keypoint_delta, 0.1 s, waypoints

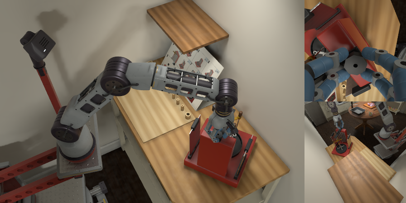R 213 1085 728, 0 100 0, -88 0 -47, 18, tips 19 -17 145, 18 18 146, -18 16 145, -18 -16 146. Base. Camera 1421, -4 77 64, 100 5 0

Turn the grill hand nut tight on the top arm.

R501500500491500523506500478t500496501i500505501m500509501r500492501 B500500500
